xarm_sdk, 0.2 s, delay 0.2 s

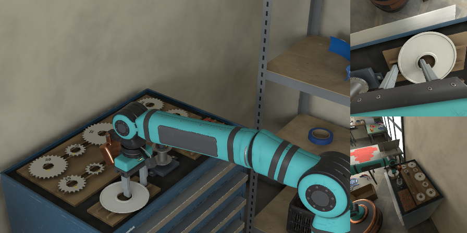R 683 -199 25, 0 0 -100, 40 91 0, 58. Camera 216 1048 1073, 23 -82 -52, -96 -26 -1
arm.set_servo_cartesian([683.4, -198.6, 25.0, 179.8, 0.0, 156.2])
arm.set_gripper_position(450)

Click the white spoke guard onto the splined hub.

arm.set_servo_cartesian([683.4, -199.2, 23.5, 179.8, 0.0, 156.2])
arm.set_gripper_position(140)
